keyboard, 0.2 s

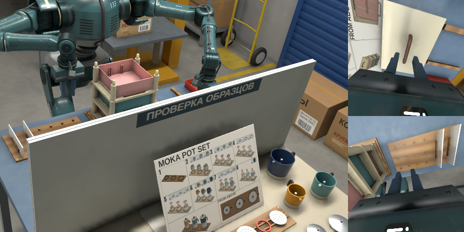R -279 883 1304, 1 100 1, -82 1 -58, 26. L 262 973 1484, 0 100 -1, -59 1 81, 36. Base. Camera 1067, 8 58 81, 99 -14 0

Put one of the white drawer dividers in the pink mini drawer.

R> a31 f24 s22
